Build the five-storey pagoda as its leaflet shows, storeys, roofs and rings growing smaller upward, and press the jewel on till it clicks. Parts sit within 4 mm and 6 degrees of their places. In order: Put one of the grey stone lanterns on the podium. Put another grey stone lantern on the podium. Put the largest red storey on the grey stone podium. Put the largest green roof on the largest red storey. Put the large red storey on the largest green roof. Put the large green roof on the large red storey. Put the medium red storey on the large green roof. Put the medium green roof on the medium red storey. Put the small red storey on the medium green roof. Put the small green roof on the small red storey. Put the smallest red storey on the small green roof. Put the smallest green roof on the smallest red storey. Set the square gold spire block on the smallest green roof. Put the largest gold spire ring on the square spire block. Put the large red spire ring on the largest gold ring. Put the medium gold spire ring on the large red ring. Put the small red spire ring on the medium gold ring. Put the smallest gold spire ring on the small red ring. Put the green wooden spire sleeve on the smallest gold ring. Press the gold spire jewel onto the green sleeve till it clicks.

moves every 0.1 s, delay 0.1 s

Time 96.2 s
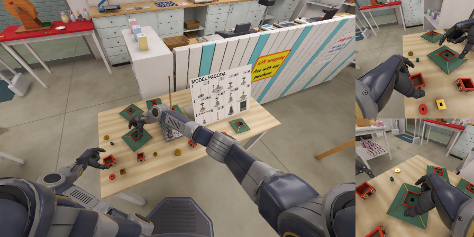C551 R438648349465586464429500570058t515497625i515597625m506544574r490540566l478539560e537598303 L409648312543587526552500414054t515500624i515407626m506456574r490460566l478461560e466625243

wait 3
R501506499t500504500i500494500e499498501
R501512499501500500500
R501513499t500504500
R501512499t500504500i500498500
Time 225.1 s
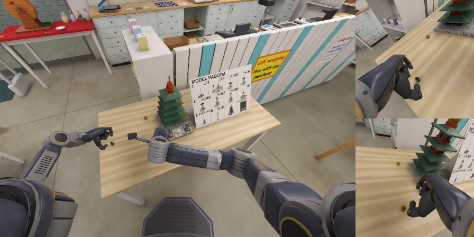C551 R467645328467594510530500596025t516519606i516575608m507543574r490540566l479539560e553611292 L405654338534594496487500401031t515484608i516421607m506457574r490460566l479461559e389599238

R492529486500508500500e484507491
R495524491500505500500e490504493
R498516495
R500510498500501500500
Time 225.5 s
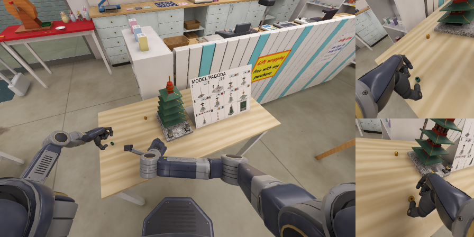C551 R464656324468594513538500593025t516519606i516575608m507543574r490540566l479539560e549614289 L405654338534594496487500401031t515484608i516421607m506457574r490460566l479461559e389599238

hold
hold
R501499499
hold
R501501499
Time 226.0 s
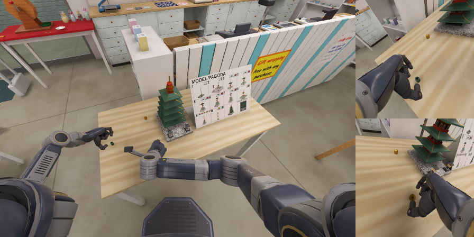C551 R464657324468594513538500592025t516519606i516575608m507543574r490540566l479539560e549614288 L405654338534594496487500401031t515484608i516421607m506457574r490460566l479461559e389599238

R501506499
R502511499501499500500
R502513499
R502512499
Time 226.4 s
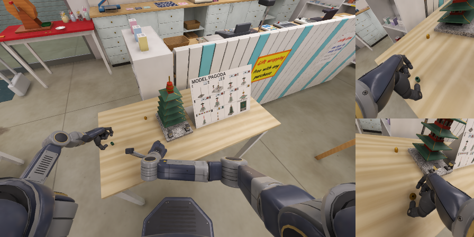C551 R465661324468594513537500593025t516519606i516575608m507543574r490540566l479539560e549615287 L405654338534594496487500401031t515484608i516421607m506457574r490460566l479461559e389599238

R501509499
R500505499
R500502499
hold
